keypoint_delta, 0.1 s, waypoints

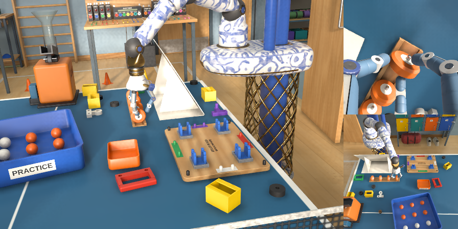R -152 506 1324, 0 100 1, -98 0 -19, 39, tips 0 -28 146, 24 14 146, -24 14 146. Base. Camera 566, -2 37 93, 100 5 0

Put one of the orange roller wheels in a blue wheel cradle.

R501500501503501500494501497t500498501i503502501m498501501 B500500500
